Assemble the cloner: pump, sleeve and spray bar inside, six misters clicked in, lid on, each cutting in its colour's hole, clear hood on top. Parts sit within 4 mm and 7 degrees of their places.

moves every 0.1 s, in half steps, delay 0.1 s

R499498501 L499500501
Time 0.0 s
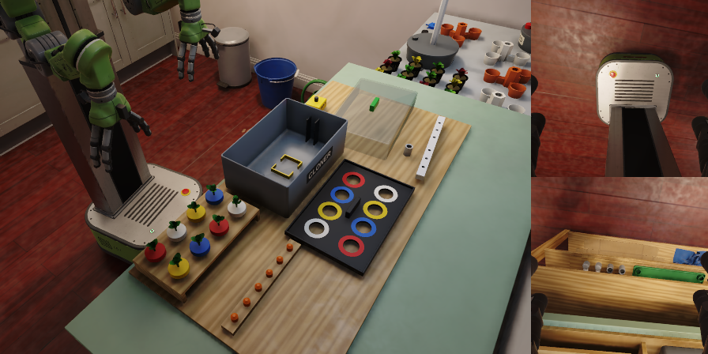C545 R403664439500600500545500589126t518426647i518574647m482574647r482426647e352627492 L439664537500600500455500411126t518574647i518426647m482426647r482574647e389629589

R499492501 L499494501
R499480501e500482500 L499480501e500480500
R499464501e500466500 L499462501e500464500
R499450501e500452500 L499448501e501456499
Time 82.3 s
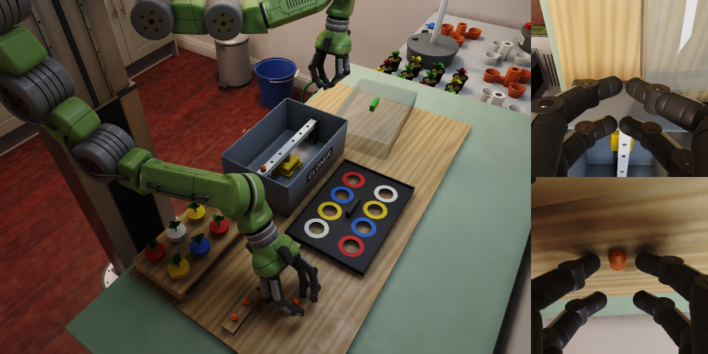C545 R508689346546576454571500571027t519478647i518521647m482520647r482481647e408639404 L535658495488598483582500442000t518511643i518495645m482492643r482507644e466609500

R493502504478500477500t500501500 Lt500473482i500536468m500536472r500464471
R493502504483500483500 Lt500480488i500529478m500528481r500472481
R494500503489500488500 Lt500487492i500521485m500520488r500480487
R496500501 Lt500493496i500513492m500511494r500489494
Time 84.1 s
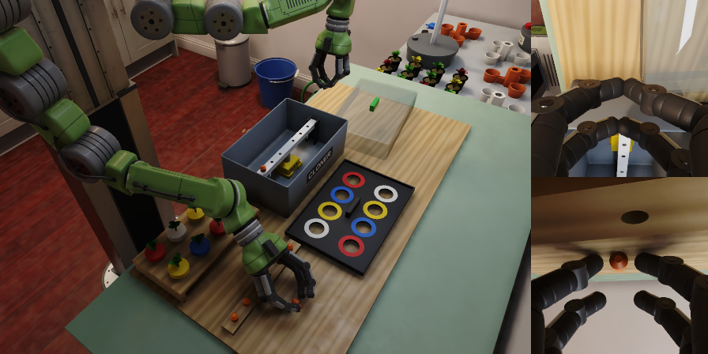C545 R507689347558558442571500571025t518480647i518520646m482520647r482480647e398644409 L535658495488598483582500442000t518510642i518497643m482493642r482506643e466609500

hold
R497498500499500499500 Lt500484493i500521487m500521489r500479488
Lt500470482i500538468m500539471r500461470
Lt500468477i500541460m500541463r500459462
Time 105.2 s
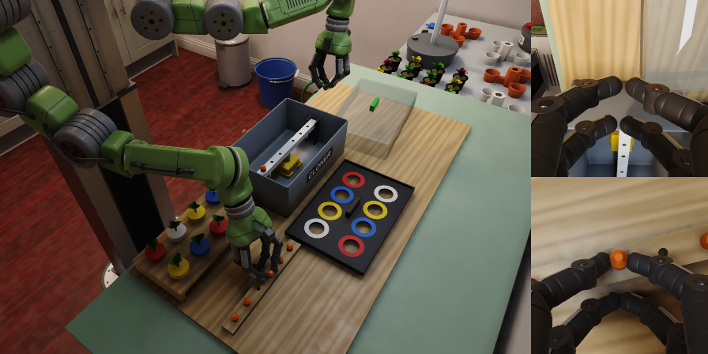C545 R490691367526592471425500433010t519487647i518513646m482506645r482494645e400633409 L535658495488598483582500442003t518512644i518494646m482491645r482509644e466609500

Rt499505498i498493497m500496498r500504498 Lt500469478i500540462m500540464r500460464
Ri498493497 Lt500477485i500533473m500533474r500468475
Ri499492497m500495498r500505498 Lt500484489i500526481m500526482r500476483
Rt500505498i499493498m500496499r500504499 Lt500490494i500518489m500517490r500484491
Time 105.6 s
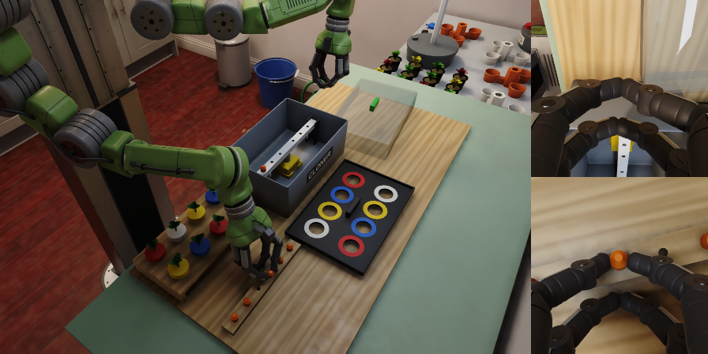C545 R490691367526592471425500433011t519487647i518513646m482506645r482494645e400633409 L535658495488598483582500442000t518506641i518498643m482495642r482504641e466609500

Ri499492497m500495498r500505498 Lt500497498i500509496m500508496r500493497
Rt500507497i499490496m500493497r500507497 Lt500503501i500499501m500499501r500501501
Rt500508497i499488496m500492497r500508497 Lt500504502i500496503m500496502r500505503
Ri499489496 Li500496502r500504502
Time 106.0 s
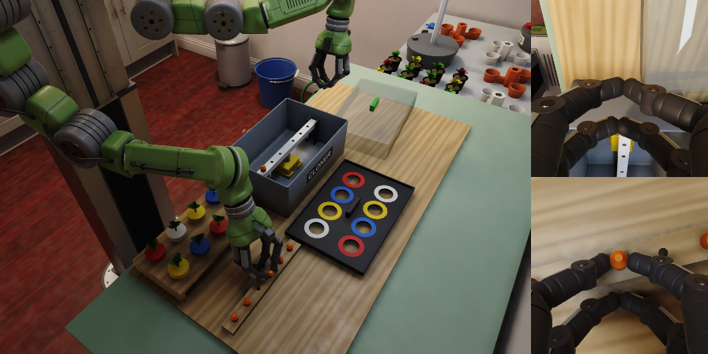C545 R490691367526592471425500433011t518487647i518513646m482506645r482494645e400632409 L535658495488598483582500442000t518509642i518497644m482493643r482505642e466609500

Ri499489496 Lt500493498i500510495m500509495r500492496
Ri498489496m500492496r500508496 Lt500477488i500531478m500530480r500470480
Ri498489496 Lt500468477i500542460m500541463r500459462
Ri498489496 Lt500475483i500534471m500533474r500467473
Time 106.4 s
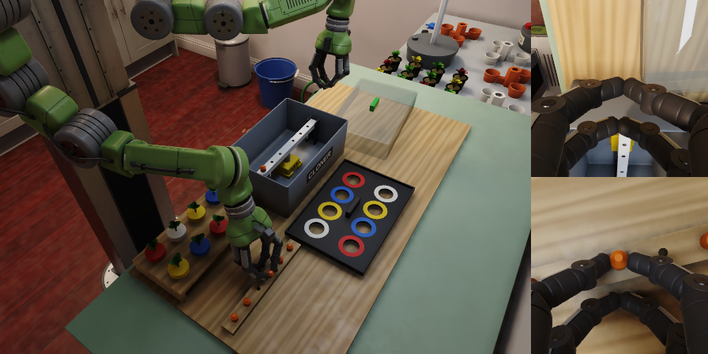C545 R490690367526592471425500433010t518487647i518513647m482506646r482494646e400632409 L535658495488598483582500442000t518508642i518498644m482494642r482505642e466609500

Ri498489496 Lt500482488i500527479m500525482r500475482
Ri498489496 Lt500489494i500519487m500517490r500483490
Ri498489496 Lt500496498i500511494m500509496r500491496
Rt500505498i499492497m500495498r500505498 L494498494t500499499i500506497m500505498r500495498
R497498500t500501499i500498499m500498499r500502499 L487498469t500504501i500498500m500498501r500502501
Rt500499500i500501500m500501500r500499500 L477500439t500513502i500485503m500487503r500514503
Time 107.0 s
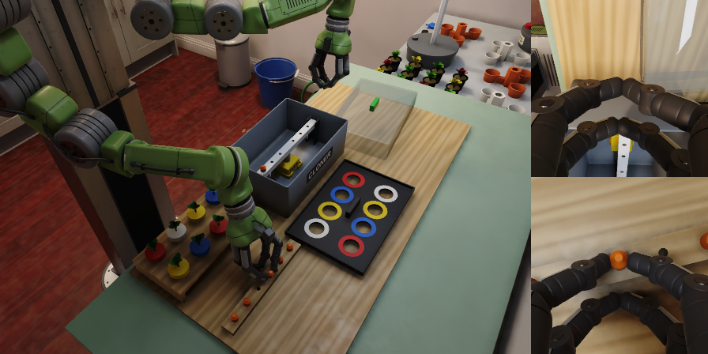C545 R490691367526592471425500433010t518487647i518513647m482506645r482494645e400633409 L535658495488598483582500442000t518508642i518497643m482494642r482505642e466609500

Rt500499500i500501500m500501500r500499500 L469500413t500518503i500477504m500480504r500521504
R497496497t500498500i500502500m500502500r500498500 L464498399t500513503i500481504m500484504
Rt500498500i500502500m500502500r500498500 L461498393t500505502i500491502m500492502r500509502
R497492500t500494500i500506500m500509500r500491500 L461500393t500499501i500498500m500499501r500501501
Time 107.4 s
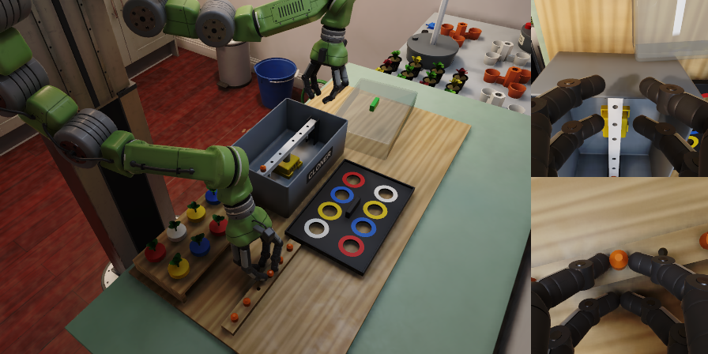C545 R490690367526592471425500433014t518485647i518515647m482508646r482492646e400632409 L530658478488598483582500442031t518525645i518478647m482477646r482523646e462612495

R496470501500502500500t500492500i500508500m500513501r500487501 L461500393t500498500i500501499m500501500r500498500
R490448504501508501500t500495500i500506500m500512501r500488501 L461500393t500497500i500502499m500502500
R480448508506520503500t500498500 L461498393m500502500r500498500
R469460511508530506500m500504500r500496500 L463498394i500502500m500502500r500498500
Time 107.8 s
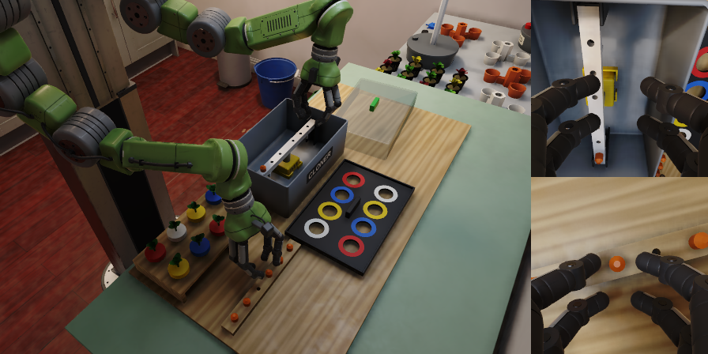C545 R489685367525592471424500435029t518477647i518522647m482519646r482481646e400631409 L522658456488598484582500442031t518523646i518477647m482476647r482524646e458616489

R463470510510536507500 L463498394t500499500m500502500r500498500
R463472510508538506500 L464500393
R463474510510538504500 L463500392t500499501i500501500r500499500
R463474510511538506500 L463498392m500501500r500499500
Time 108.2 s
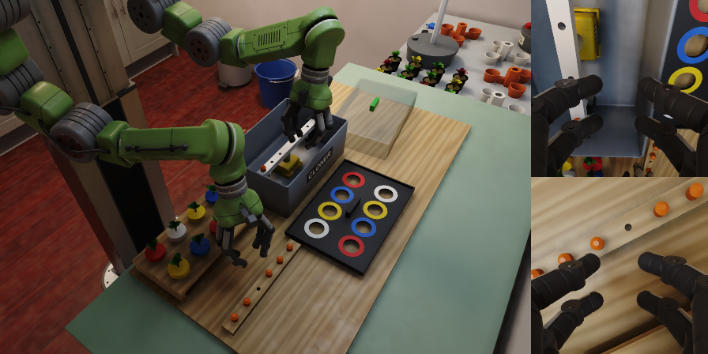C545 R482678369515595472411501455030t518477647i518523647m482523646r482477646e400629410 L514659433488598484582500442028t518522646i518478647m482478647r482522646e459619482

R463472510511538506500 L463498394t500499500i500501500
R463472510511538503500 L463500394t500499500i500501500m500501500r500499500
R462474512511538503500 L464508396m500501500
R462474512511536503500 L464516396
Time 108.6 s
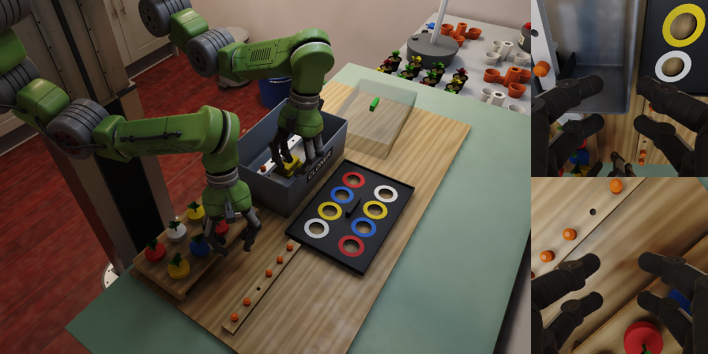C545 R474672371505597477402501481030t518477647i518523647m482523646r482477646e399626410 L507659411488598484582501442026t518521647i518479647m482479647r482521646e461620472

R463474510511536503500 L466528397
R463474510511538500500 L467536402
R462474509511538500500 L468546406
R462474509511536500500 L470552407
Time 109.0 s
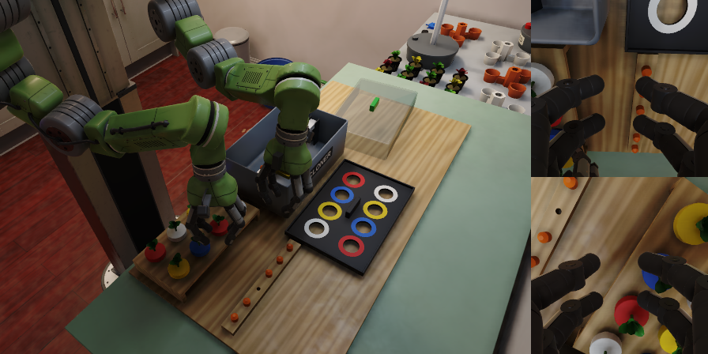C545 R467667373499599484400501508030t518477647i518523647m482523646r482477646e396624410 L500665389488598484582501442025t518520647i518480647m482480647r482520646e462621459

R463474510511536497500 L471554409
R462474512511538497500 L471554412
R462474512511538497500 L474548423
R463474510511536497500 L480540439
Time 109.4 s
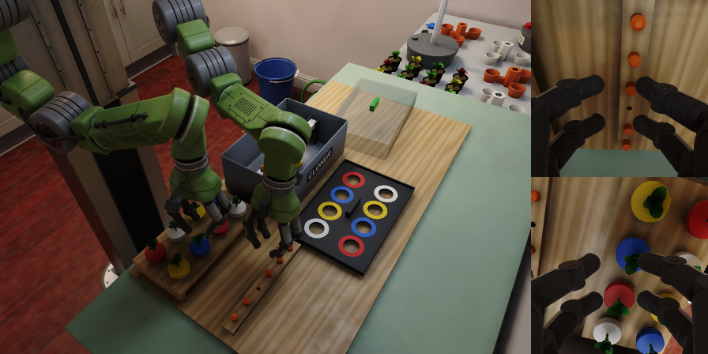C545 R459662376498600492406501534030t518477647i518523647m482523646r482477646e392622410 L493676369488598484582501442025t518520647i518480647m482480647r482520646e463618446

R467478512509532497500 L490524463
R473482509506524497500 L498510486
R483488508504514499500
R493494507503508500500
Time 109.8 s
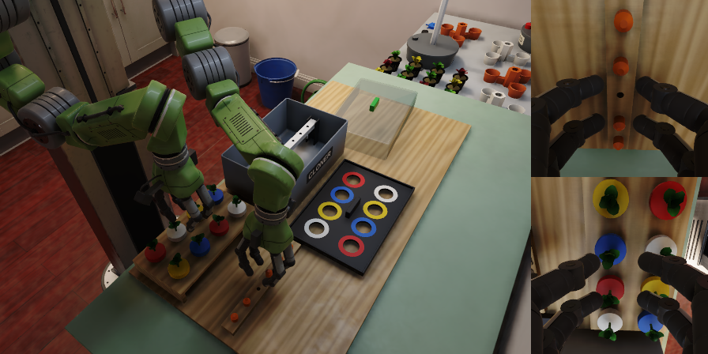C545 R452657377500600499416501555030t518477647i518523647m482523646r482477646e387620412 L490682360488598484582501442025t518520647i518480647m482480647r482520646e463614439

hold
hold
hold
R499498501
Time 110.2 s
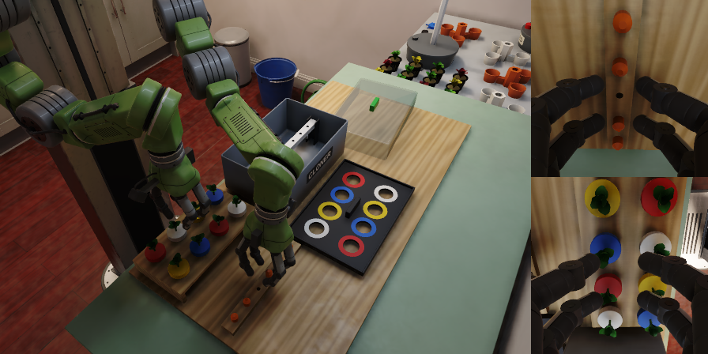C545 R451656378500600500418500558030t518477647i518523647m482523646r482477646e387620412 L490682360488598483582500442025t518520647i518480647m482480647r482520646e463614439

hold
hold
R500498506
L500498506
